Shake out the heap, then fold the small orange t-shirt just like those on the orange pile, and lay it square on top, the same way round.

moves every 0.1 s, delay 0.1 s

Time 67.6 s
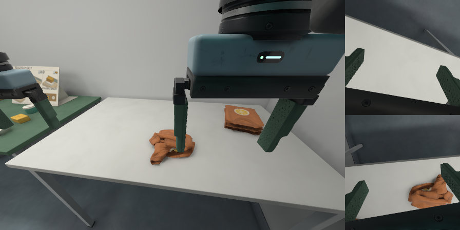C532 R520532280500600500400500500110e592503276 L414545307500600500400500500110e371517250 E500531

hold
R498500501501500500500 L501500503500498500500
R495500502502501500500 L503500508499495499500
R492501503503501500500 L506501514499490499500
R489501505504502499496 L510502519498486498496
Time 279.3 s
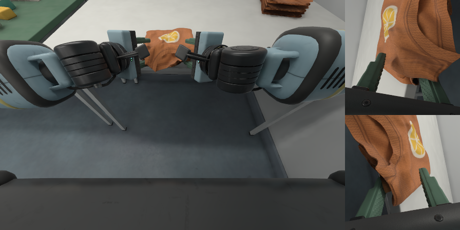C561 R514558342466538586502409541050e609531285 L482558344541538583499591459050e386546278 E500560

R502498494 L502498497
R501499493 L502498497
R501499493 L502498497
R502499494 L502499497
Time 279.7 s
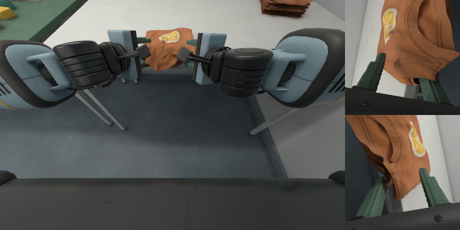C561 R515557339466538586502409541050e610530284 L483557343541538583499591459050e387546279 E500560

R502498494e503495498 L502499497
hold
hold
hold
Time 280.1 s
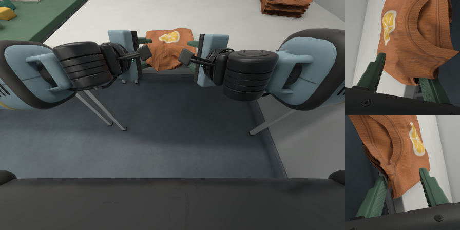C561 R516557338466538586502409541050e611529283 L483557342541538583499591459050e387546279 E500560

hold
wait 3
R500502500500500500492 L500502499500500500491
R500504499500500500483 L500504498500500500483
R500505499 L500505498
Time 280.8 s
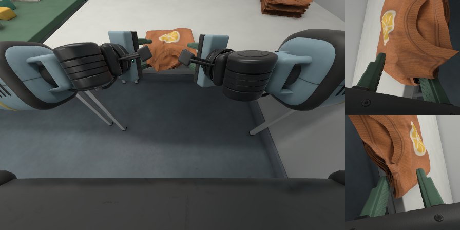C561 R516558338466538586502409541035e611530283 L483558342541538583499591459050e387546279 E500560

R500504500500500500492 L500504498500500500475
R500503500 L500504498
R499503499500500500491 L500504498500500500471
R499503499 L500504499
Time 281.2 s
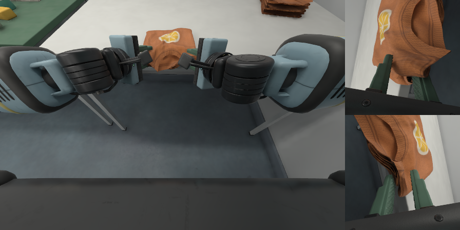C561 R516559337466538586502409541018e611531283 L483559341541538583499591459023e387547278 E500560

R500503499500500500492 L500503499500500500492
R500503499500500500492 L500502499500500500492
R500502499500500500495 L500502499
R500501500
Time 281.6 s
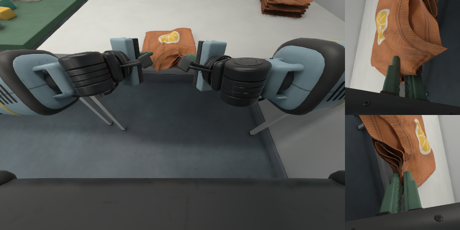C561 R516560337466538586502409541006e611532284 L483561340541538583499591459008e387548278 E500560

hold
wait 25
R500499500
R500496500 L500497500499500501500e501493502
R500491500498500500500 L500492500498500501500e500489502
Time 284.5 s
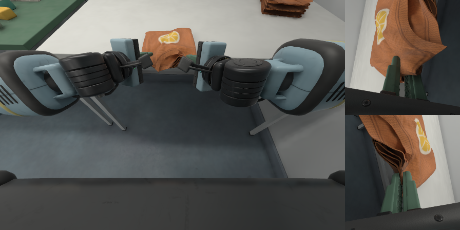C561 R516560337466538586502409541004e611532284 L483561340541538583499591459009e387548278 E500560

R500486501497500500500 L499486502497500500500e500487502
R500482502496500500500 L499483503496500500500e501486503
R500482503495500500500 L499483504496500500500e501485503
R500482505495500500500 L500483504496500500500
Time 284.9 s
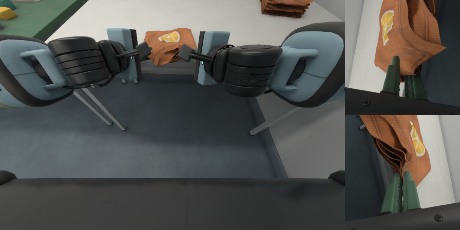C561 R516555337466541585502410544004e611527283 L483556341541542581498589455008e387543279 E500560

R500483506495500500500 L500483505495500500500
R500482507495500500500 L500484507495500500500
R500482508495500500500 L499485509495500500500
R500483509495500500500e497486499 L499485509495500500500
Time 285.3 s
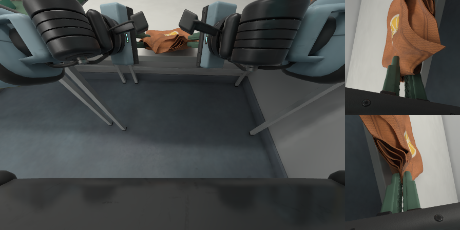C561 R516547340466547581502414551004e610521283 L483549344541547578498586449008e388537281 E500560

R500484510495500501500e497486499 L500485509495500500500
R500484511494500501500 L501486510495500500500
R500484512495500500500 L500487511495500501500
R500486512495500500500 L499487511495500501500
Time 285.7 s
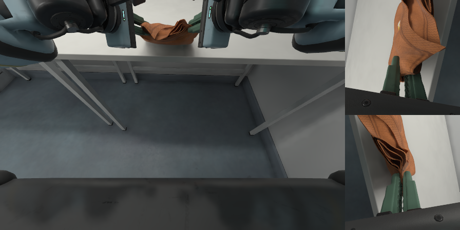C561 R516540344466553577503418557004e609516282 L483543348541553574498582443008e391532282 E500560

R500486512495500500500 L500487511495500500500
R500486512495500500500 L500487511495500500500
R500486513495500500500 L500488512495500500500
R500486513495500501500 L500488512495500500500
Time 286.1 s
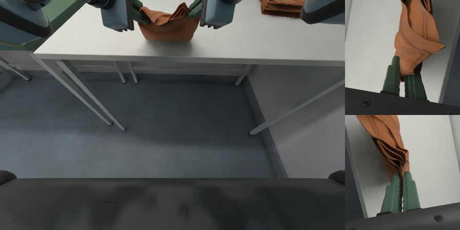C561 R516534350466559573503423563004e606512283 L483537353541559570498577436008e395528285 E500560

R500487513495500501500 L500489512495500500500
R501488514496500500500 L500489513496500500500
R501488515496500500500 L500489513496500500500
R501488515495500500500 L500490513495500500500
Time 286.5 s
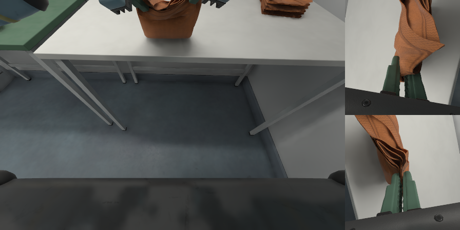C561 R516528356465564569503427569004e602510284 L483532359541564566498572431008e399524287 E500560

R500490514496500500500 L500491513496500500500
R500492512497500500500 L500493511497500500500
R500494509497500500500 L500495508498500501500
R501495506 L500496506498500501500
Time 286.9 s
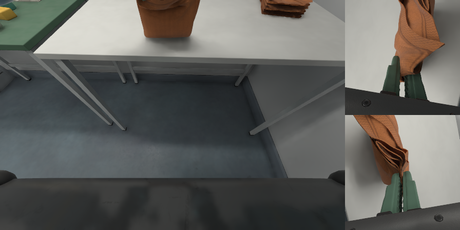C561 R516524362465568565503432573004e597508286 L483528364541568561497568427008e404522289 E500560

R500497503 L500498503499500500500
hold
hold
hold
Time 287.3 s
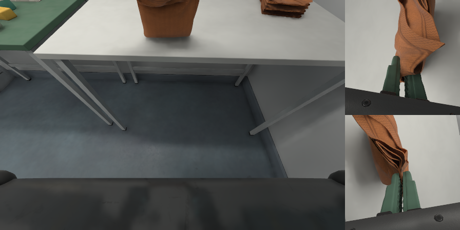C561 R516523364465569564503433574004e595508287 L483527366540569560497567426008e406521290 E500560

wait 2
R500500500499500500500
L500499500
R500495499500500500500e500497499 L500494499e501495499
R500487499e499494500 L501486498e502490499
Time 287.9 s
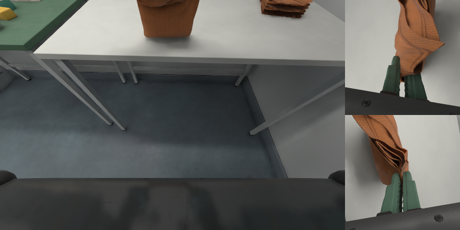C561 R516523364465569563503433574004e595508287 L483527366540569560497567426008e406521289 E500560

R500479498e497490500 L501479498e504485497
R500475499500500500500e495487499 L500475499e505481496
R500472500e495483498 L500473500e506479497
R500476500e495484498 L500476500e505481497
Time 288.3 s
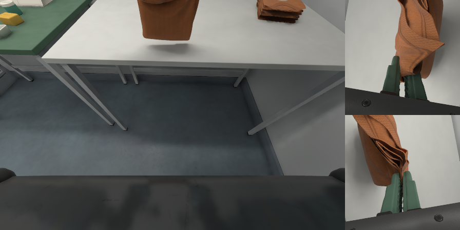C561 R516522366465568564503433574004e594511289 L483526368540569561497567426008e408522291 E500560

R500481500e496486498 L500481500e504484497
R500483501e497486498 L500482500e502484497
R500484500e498487498 L500484500e502485497
R500482500e497486498 L500483500e503484497
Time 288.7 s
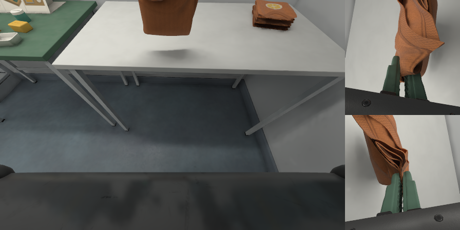C561 R516521369465569564503433574004e592513291 L483525370540569561497567426008e410523293 E500560

R500481500e497484498 L500482501e503482497
R500480500e497483498 L500481501e503481497
R500480501e497482498 L500480501e503481497
R500482501e496484499 L500481500e502481497
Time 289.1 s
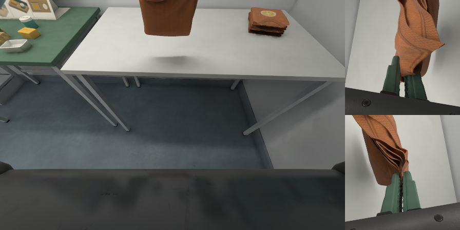C561 R516522371465569564503433574004e590516293 L483527374540569561497567426008e411524294 E500560

R500486501e498487499 L500486500e501484498
R500493501499500500500 L500493501
R500499501
hold
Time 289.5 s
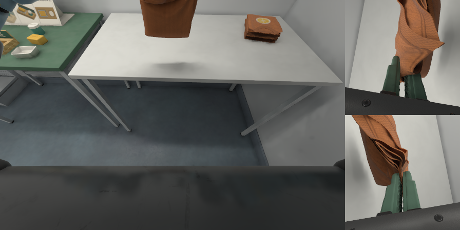C561 R516524374465569564503433574004e589518295 L483529376540569561497567426008e412526296 E500560

L500498500
hold
hold
hold
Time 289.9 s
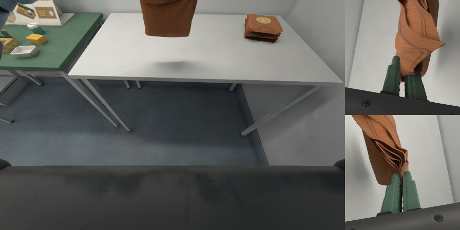C561 R516524374465569564503433574004e589518295 L483529376540569561497567426008e412526296 E500560

E500491
E500467
E500435
E500410
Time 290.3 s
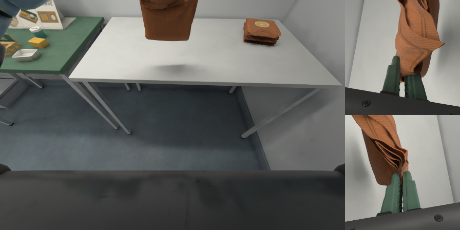C558 R516525373465569564503433574004e589519294 L483530375540569561497567426008e412527295 E500558

E500404
E500420
E500450
hold
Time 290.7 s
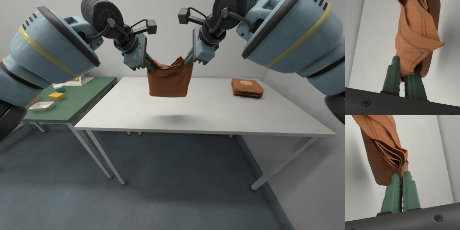C537 R516532369465569564503433574004e589527290 L483537371540569561497567426008e412534291 E500536

hold
hold
hold
hold
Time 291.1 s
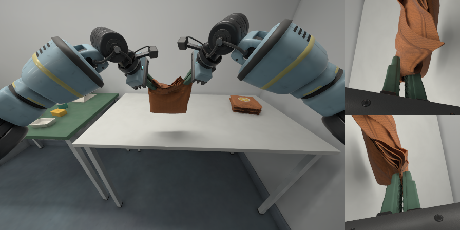C532 R516534368465569564503433574004e589528289 L483539370540569561497567426008e412536290 E500531

hold
B501499500
B506498497
B513495493
B522492488
B530489484
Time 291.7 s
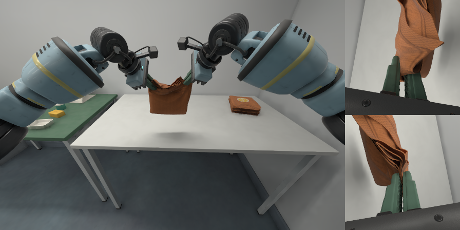C532 R516534368465569564503433574004e589528290 L483538370540569561497567426008e412536291 E500531

B537486480
B544483477
B550481474
B554479471
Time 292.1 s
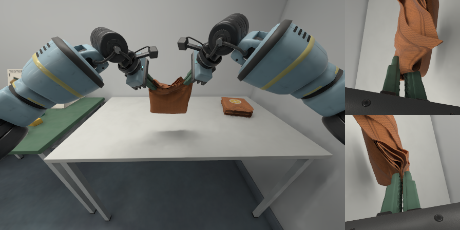C532 R516534368465569564503433574004e589528290 L483539370540569561497567426008e412536290 E500531

B558477469
B562475467
B564474466
B565474465
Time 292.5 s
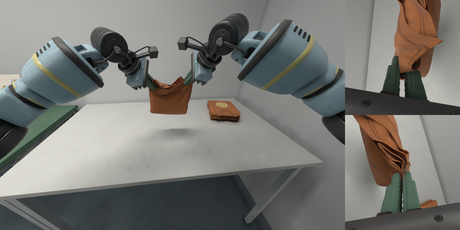C532 R516534368465569564503433574004e589528289 L483539370540569561497567426008e412536290 E500531

B565474465
B563475466
B561476467
B558477468
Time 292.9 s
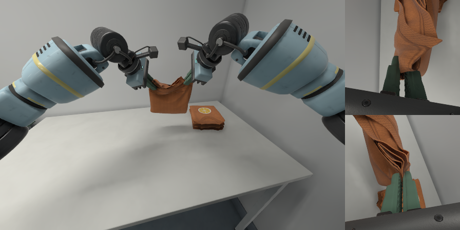C532 R516534368465569563503433574004e589528289 L483539370540569561497567426008e412536290 E500531

B555478470
B550481473
L500499499500501500500 B544483477
B536486481
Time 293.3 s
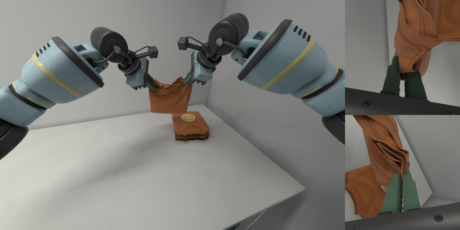C532 R516534368465569563503433574004e589528289 L483539370540569560497567426008e412536289 E500531

B530489484
B522492488
B514495492
B506498497
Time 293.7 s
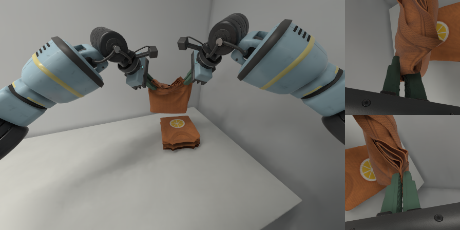C532 R516534368465569563503433574004e589528289 L483539370540569560497567426008e412536289 E500531

hold
L499499498
hold
hold
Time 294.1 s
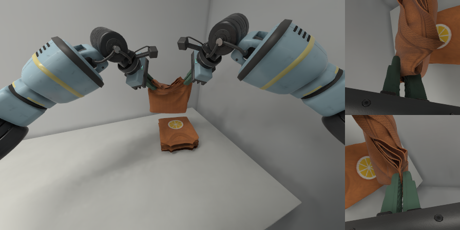C532 R516534368465569563503433574004e589528289 L483539370540569560497567426008e412536290 E500531

hold
hold
hold
hold
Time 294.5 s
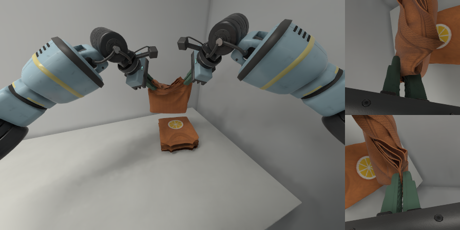C532 R516534368465569563503433574004e589528289 L483539370540569560497567426008e412536290 E500531

hold
hold
hold
hold
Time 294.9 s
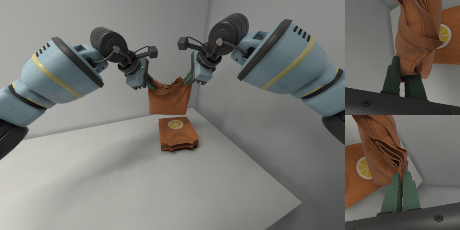C532 R516534368465569563503433574004e589528289 L483539370540569560497567426008e412536290 E500531

hold
hold
hold
hold
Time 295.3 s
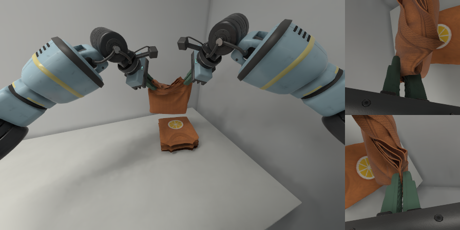C532 R516534368465569563503433574004e589528289 L483539370540569560497567426008e412536290 E500531

hold
hold
hold
R501500503500499500500 L501500501500499500500
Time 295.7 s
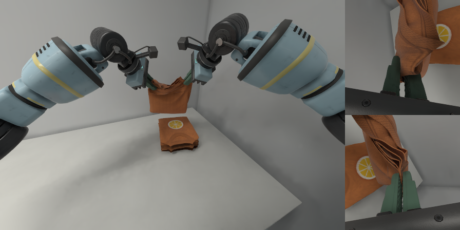C532 R516534368465569563503433574004e589528289 L483539370540569560497567426008e412536290 E500531

R503500507500498500500 L503500503500498500500
R505501511501496500500 L505501505501496500500
R505502513501495500500 L506502506501495500500
R506503514501495501500 L506503507501495501500
